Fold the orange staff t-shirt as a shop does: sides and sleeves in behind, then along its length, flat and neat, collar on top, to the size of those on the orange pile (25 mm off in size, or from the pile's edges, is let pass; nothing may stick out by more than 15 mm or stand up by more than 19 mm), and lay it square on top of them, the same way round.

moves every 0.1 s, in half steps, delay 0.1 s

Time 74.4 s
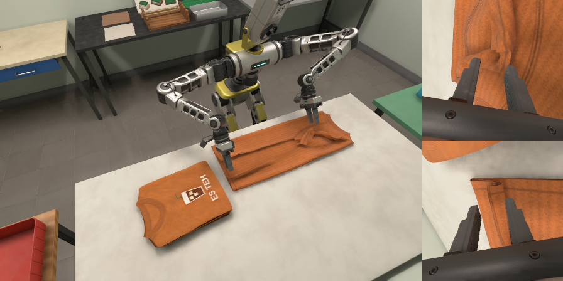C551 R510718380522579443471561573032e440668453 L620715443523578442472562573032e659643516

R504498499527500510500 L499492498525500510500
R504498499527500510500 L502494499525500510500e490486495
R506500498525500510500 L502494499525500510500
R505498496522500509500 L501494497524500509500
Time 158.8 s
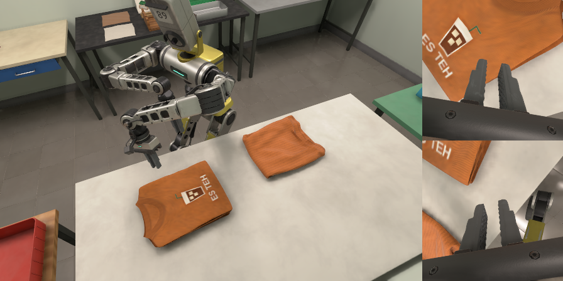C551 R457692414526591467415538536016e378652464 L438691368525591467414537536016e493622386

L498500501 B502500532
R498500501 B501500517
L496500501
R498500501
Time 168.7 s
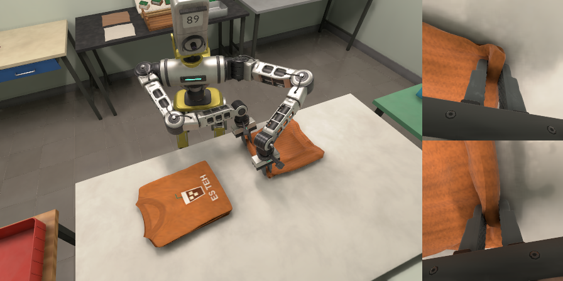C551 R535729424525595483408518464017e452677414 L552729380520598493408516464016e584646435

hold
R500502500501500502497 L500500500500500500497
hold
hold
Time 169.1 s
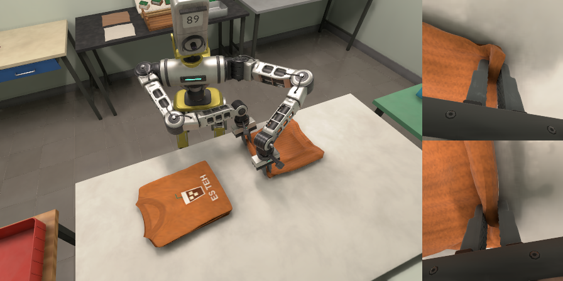C551 R535728424524596484408517464015e452677414 L552728380520598493408516464013e584646435

hold
L502502499
hold
R502504499500500500494 L500502500500500500495
hold
R500504500500500500496 L500502500500500500496
hold
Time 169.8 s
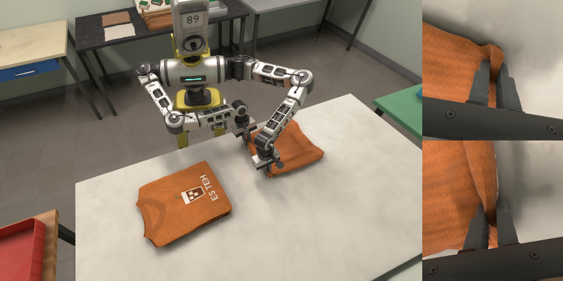C551 R535728424525596484408518464009e452677414 L552728380520598493408516464008e584646435

R499504498500500500497
hold
R497504499501500502497 L500502500500500500497
hold
hold
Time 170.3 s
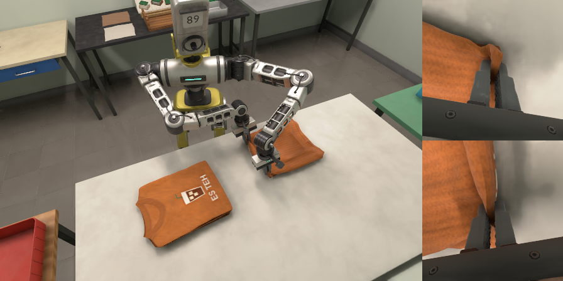C551 R535728424525595484408518464008e452677414 L552728380520598493408516464008e584646435

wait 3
R499502498 L500500500
R499492498e501492502 L500490500e503494501
R499478498e501478502 L499476498e503478501
R500462500500500500497e501464502 L499462498e500464500
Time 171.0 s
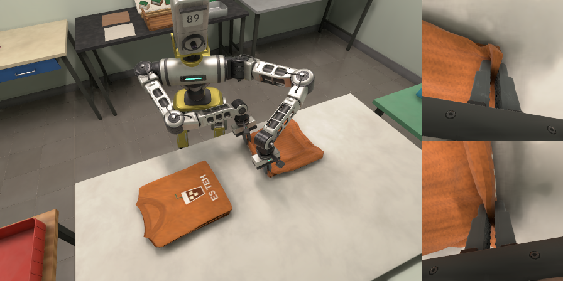C551 R535726424524596484408517464007e452676414 L552727380520598493408516464008e584646435

R500450500e500454500 L498450501e501454502
R500444500e502450499 L500444500e501450504
R500452500e502454499 L500450500e501454502
R501460502e500458500 L500458500e500460500
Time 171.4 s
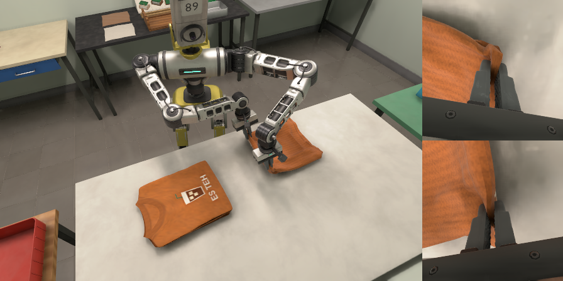C551 R535715424524596484408517464007e452666414 L552715380520598493408516464008e584636436

R500462500e500458500 L500462500e500460500
R500460500e500460500 L500462500e500458500
R500460500e500462500 L500462500e500460500
R500462500e500462500 L499462498e500462500
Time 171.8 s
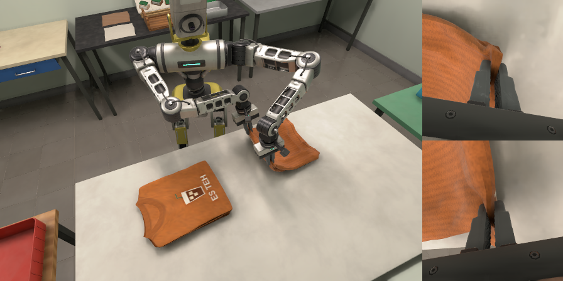C551 R535706424524596484408517464007e452655414 L552706380520598493408516464008e584625436

R500462500e500462500 L500462500e500462500
R500462500e500462500 L500462500e500462500
R500462500e500462500 L500462500e500462500
R500468500e500464500 L500468500e499464498
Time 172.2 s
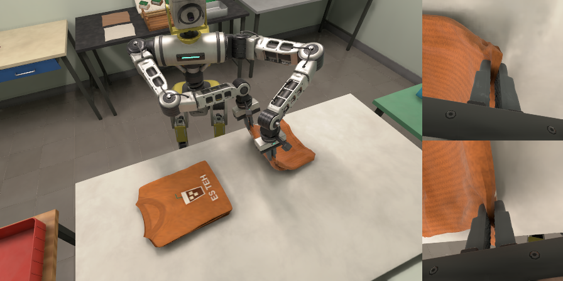C551 R535697424524596484408517464007e452647414 L552697380520598493408516464008e584617436

R500478500e499472503 L500478500e499470496
Le499484498
hold
hold
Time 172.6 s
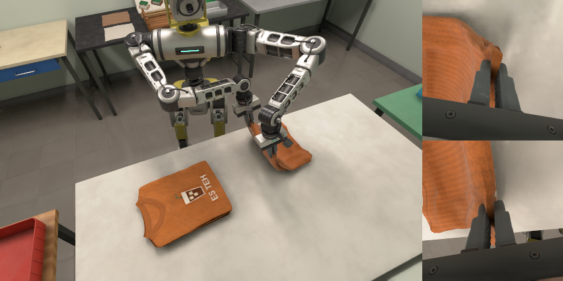C551 R535695424524596484408517464007e452644414 L552695380520598493408516464008e584613435

hold
hold
hold
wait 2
R498490501 L497490499
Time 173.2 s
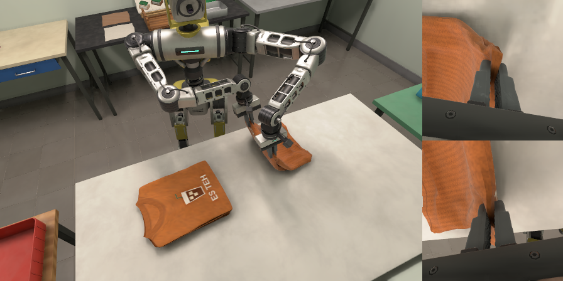C551 R535695424524596484408517464007e452643414 L552695380520598493408516464008e584613435

R496480501498500501500 L496480499
R496474499 L496472499498502501500
R496472499 L497470499
R495468498499500503500 L495468498499500503500
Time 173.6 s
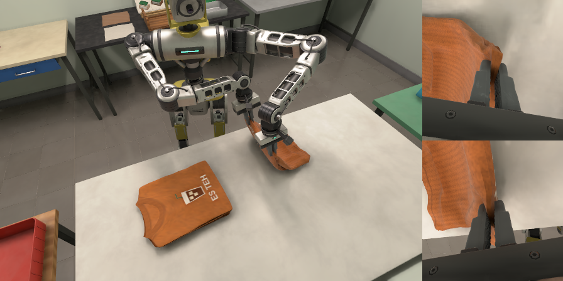C551 R534689424524596483408517464007e452641413 L552689380519598492408515464008e585611436

R493466498 L495468498
R494464500499500503500 L495464498
R493462498 L492462496498500501500
R493460498499500503500 L492460496
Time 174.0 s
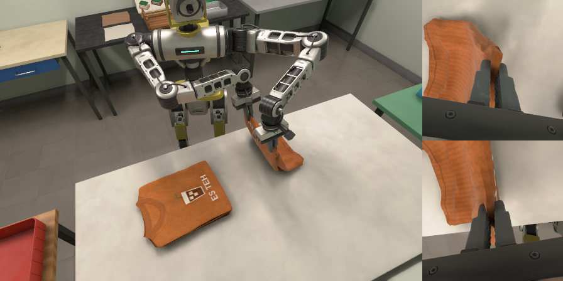C551 R533682423522596482408515464007e452636412 L550682379518598491408514464008e585609438

R492458496 L492458496498500501500
R490456497499500503500 L492456494498500501500e497478503
R490456497 L490456495497500503500e498478505
R490454497498500501500 L490454495
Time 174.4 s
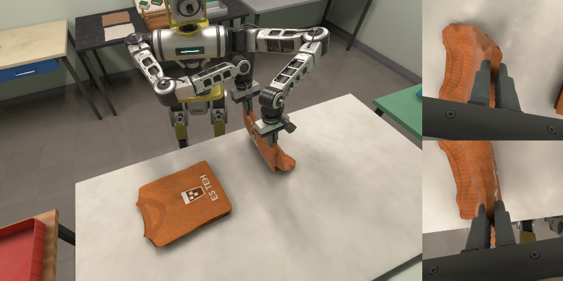C551 R531672422521596481408513464007e452631411 L548672378517598489407512464008e585605439

R489454498497500503500 L490454495498500501500
R487454494e498454494 L487452494498500501500
R488454496499500503500e491442493 L488454496499500503500e497496499
R487452494499500503500e490440495 L487454494497500503500e497480503
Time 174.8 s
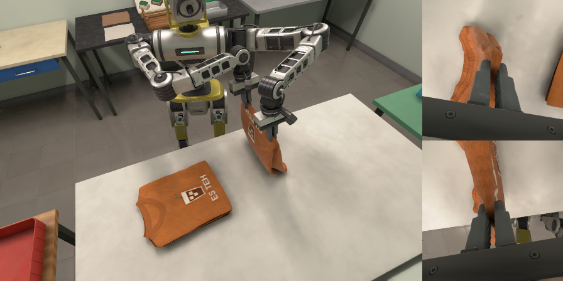C551 R529664422519596480408511463007e451626410 L546663378516598488407511464008e584603439

R488454496497500503500e491440499 L487456494497500503500
R485456494498500505500e490442501 L487456494
R485456494e491444503 L487456494499500503500
R487456492499500503500e489448504 L485456493498500505500
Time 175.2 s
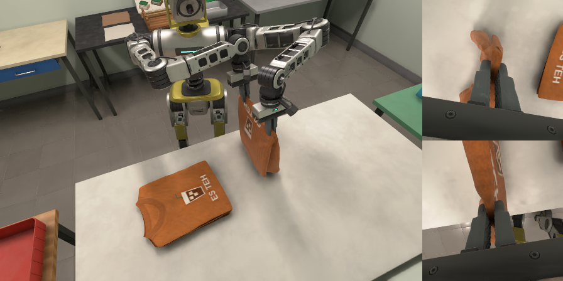C551 R525652420517596478407508463007e448610410 L543652376513598486407507464008e582598439

R485458493497500503500e489458504 L485458493
R485460493498500505500e489460506 L485460493497500503500
R485462493e488456508 L487462492497500503500
R485464494499500503500 L487464492497500503500
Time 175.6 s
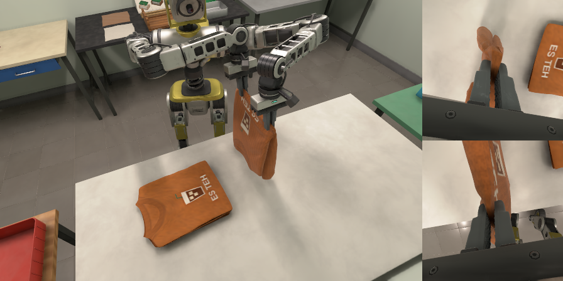C551 R523645419514596477407505463007e447602411 L540644375511598485407504464008e581595438

R485466494497500503500 L487466492
R487468494 L487468494499500503500
R489472493499500503500e492472507 L487470494499500503500
R487474494499502504500e491466510 L487474494499500503500
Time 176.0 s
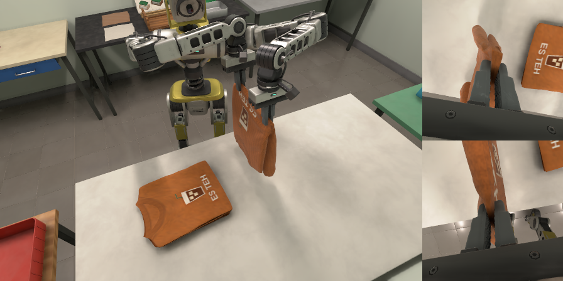C551 R519637417512596475407502463007e444595413 L537636373508598483407502464008e578592437

R487474494e493472509 L490476495499500503500
R490478495499500503500e491482505 L490478495499500503500
R492482496 L492482494
R495488498 L495488498498500501500
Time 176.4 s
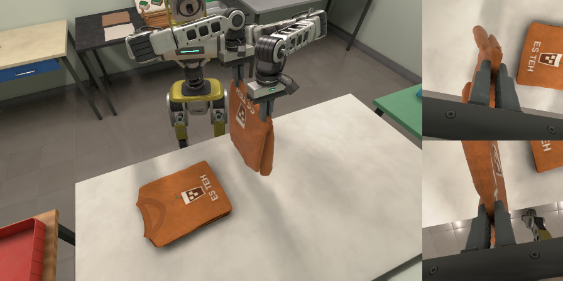C551 R517632416510596474407500463007e442590414 L535632372507598483407500464008e576590436

hold
hold
hold
hold
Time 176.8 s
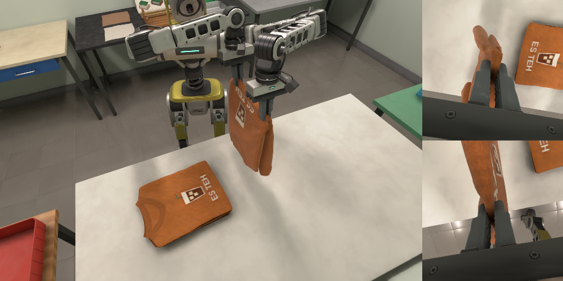C551 R517631416510596474407500464007e442590414 L534631372507598482407500464008e576590436

hold
hold
hold
hold
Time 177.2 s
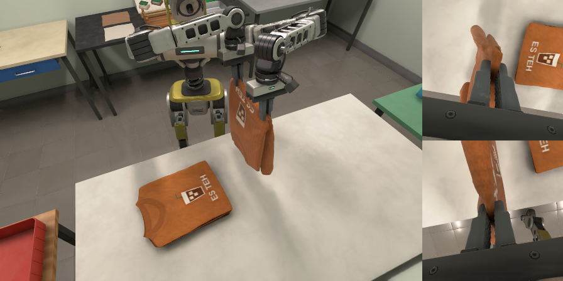C551 R517631416510596474407500464007e442590414 L534631372507598482407500464008e576590436

hold
hold
R500500500
hold
B500500499
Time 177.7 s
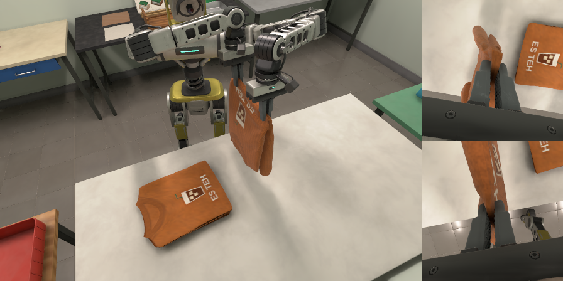C551 R517631416510596474407500464007e442590414 L534631372507598482407500464008e576590436

B500500493
B501500483
L499500498 B502500470
R497500499 L497500497 B503500459
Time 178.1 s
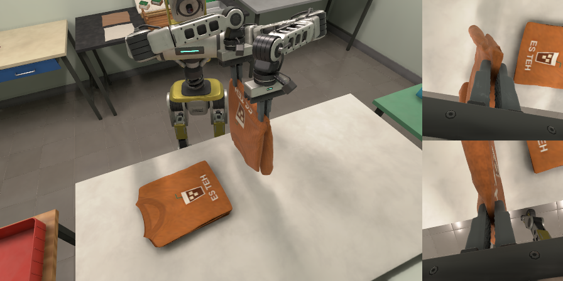C551 R515631414509596474406500467007e438590415 L530631370506598482406500467008e573590431

B503500449
B503500441
R498498501 B503500434
L498500501 B504499429
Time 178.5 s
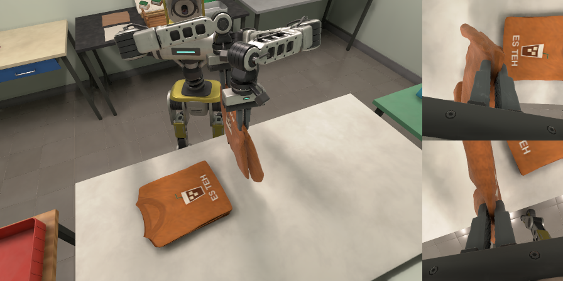C551 R501631407505596473402500482007e425590420 L510631360503598481401500483008e561590412

L497500499500502500497 B505499425
B505500423
B504500423
B504500425
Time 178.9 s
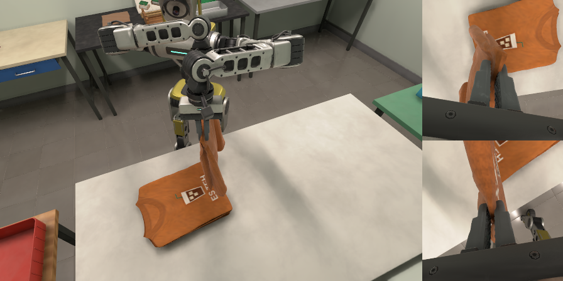C551 R483631400500596473400500502007e414590427 L482631353499598481400500504007e546590396

B504500429
B504500434
R500500500 B503499441
B503499450
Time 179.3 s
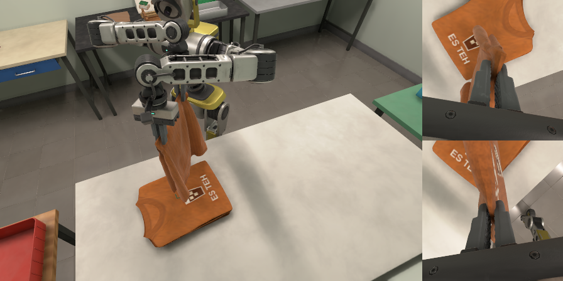C551 R461631397493596473404500526007e399590442 L449631352495598482404500527007e518590377

L503498501 B502500460
B502500471
R504500499 L504500499 B501500482
L504500499 B501500494
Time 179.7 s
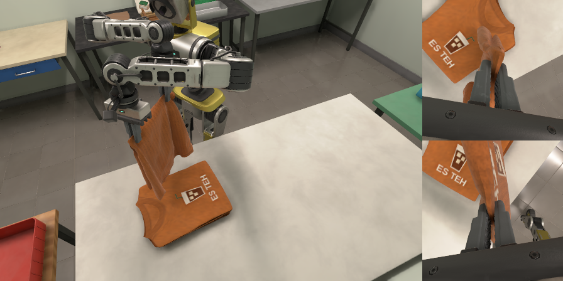C551 R451631398490596474407500536007e395590447 L434631354493598482407500537007e509590373

B502500509
B507500525
R504500499 L502500499500498500500 B511501539
B515501551
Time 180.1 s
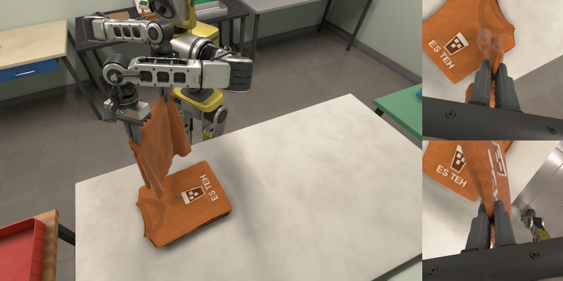C551 R454631396491596474406500533007e396590441 L438631351493598482406500534007e514590373

L501500497 B518501561
L502500499 B520501568
L502500499 B521501570
B520501568
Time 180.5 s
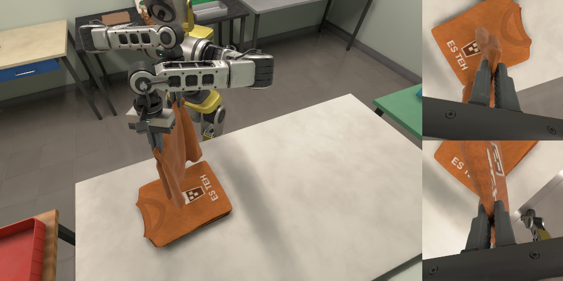C551 R466631388496596473401500514007e401590421 L460631341497598481401500515007e530590377

B519501563
B516501555
B512501543
L498500501 B508501529
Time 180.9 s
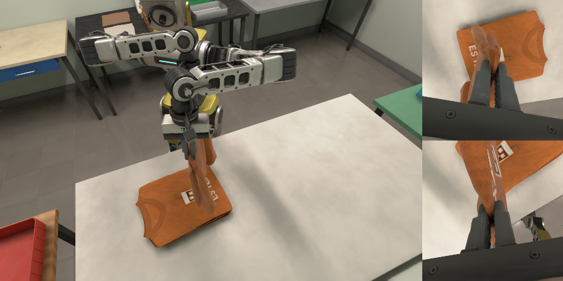C551 R480632383501596473400500496007e409590405 L482631336500598481400500497007e543590384

R499498503 B504500513
L496498499
hold
hold
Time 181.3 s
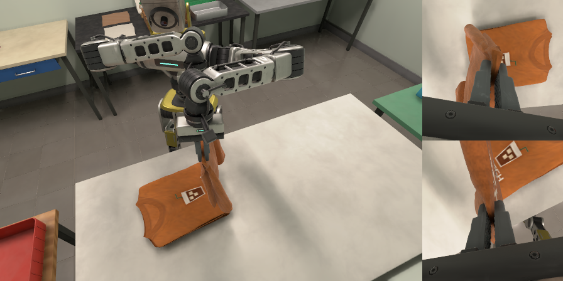C551 R482631383502596473400500493007e410590403 L485631335501598481400500493007e544590384

R500500500
hold
hold
hold
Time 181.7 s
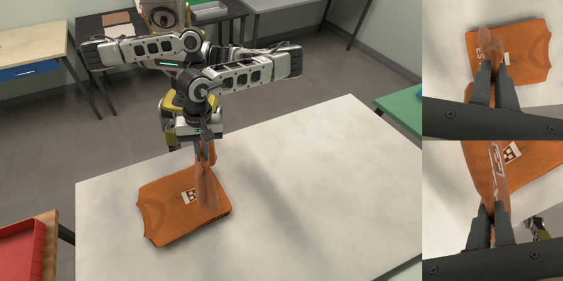C551 R482631383502596473400500493007e410590403 L486631335501598481400500493007e544590384

hold
hold
hold
hold
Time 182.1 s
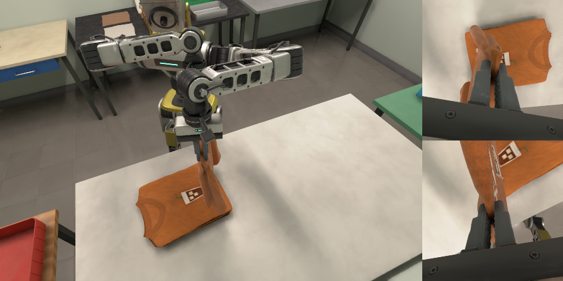C551 R482631383502596473400500493007e410590403 L486631335501598481400500493007e544590384

hold
hold
hold
hold
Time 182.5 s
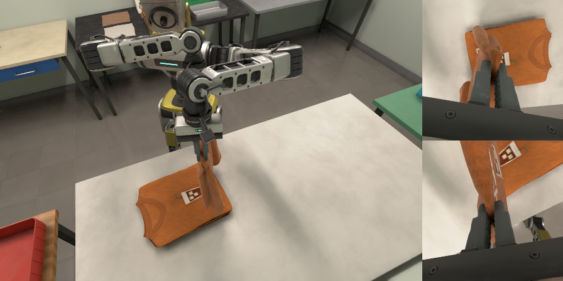C551 R482631383502596473400500493007e410590403 L486631335501598481400500493007e544590384

hold
hold
hold
hold
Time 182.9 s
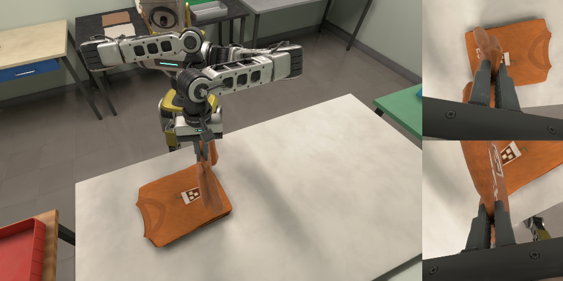C551 R482631383502596473400500493007e410590403 L486631335501598481400500493007e544590384

hold
hold
hold
hold
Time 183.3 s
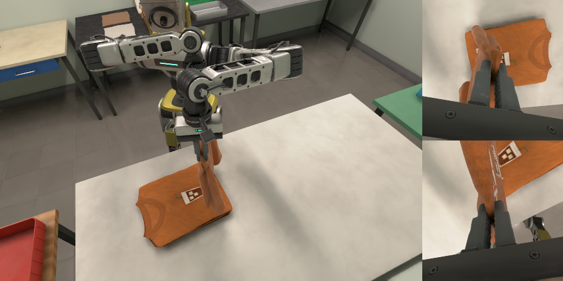C551 R482631383502596473400500493007e410590403 L486631335501598481400500493007e544590384

hold
hold
hold
hold
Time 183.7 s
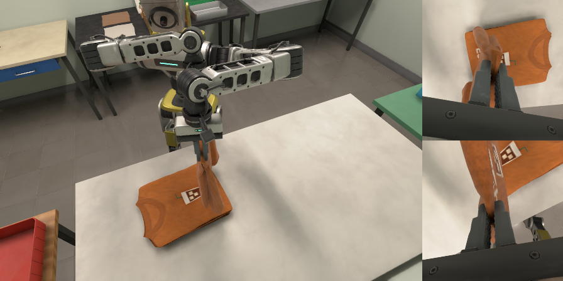C551 R482631383502596473400500493007e410590403 L486631335501598481400500493007e544590384

hold
hold
hold
hold
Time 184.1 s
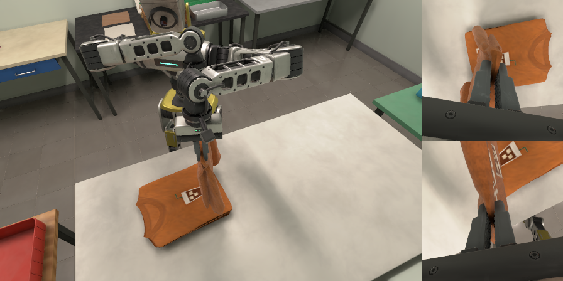C551 R482631383502596473400500493007e410590403 L486631335501598481400500493007e544590384

R497500499
R490500495501496502500 L494500496500496500500
R482498491501494502500 L489500491499492503500
R475498488501492502500 L485500488499492503500
R472498486499492503500 L485500486499492503500
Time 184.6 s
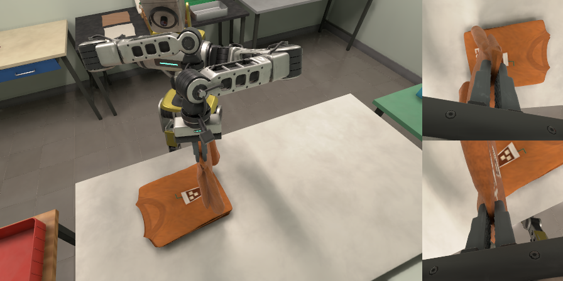C551 R479631381502596473400499490007e406590402 L484631334501598481401499489007e543590383

R471500484499492504500 L485500486499492503500
R469500483499492504500 L483498487499492503500
R467500484499490504500 L480498486499492503500
R464498483499490504500 L480500484499490504500
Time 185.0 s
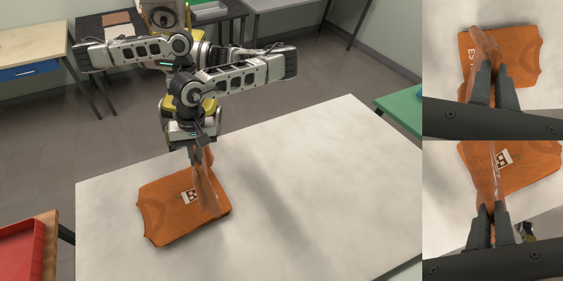C551 R474631378501596473401497485007e402591402 L481631332500598480401497485007e540589382

R464498481501490504500 L480500484498490505500
R461498480499490504500 L479498482498490505500
R459500478499490504500 L477498483498490505500
R459500478500490506500 L475500483498490505500
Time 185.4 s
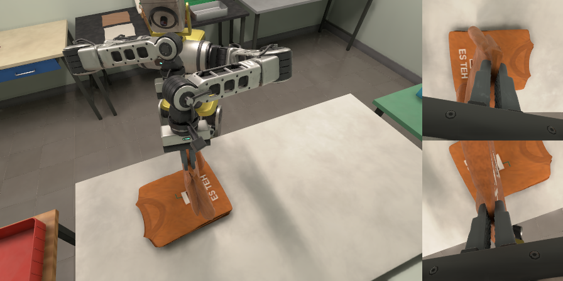C551 R464631373500596472403493476007e394592402 L476631327498598479403493477007e534589380

R459498478500490506500 L473500482498490505500
R458498476498490505500 L472498480498490505500
R455500475498490505500 L470498481498490505500
R456500477498490507500 L470500481498490505500
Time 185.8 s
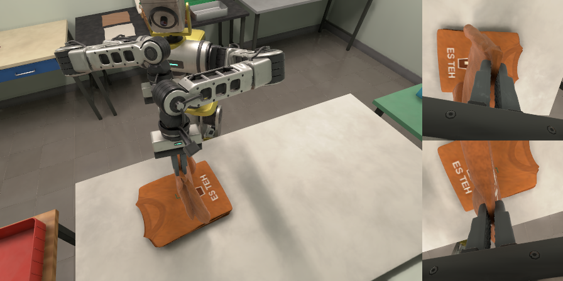C551 R456631369499596472405490470007e389593402 L471631324496597478405490470007e530589378

R456498477498490507500 L470500481498490505500
R455498475498492507500 L468500481496490508500e470496493
R454500476498492507500 L466500480496492508500e471496495
R455500475498492507500 L468498479496492508500
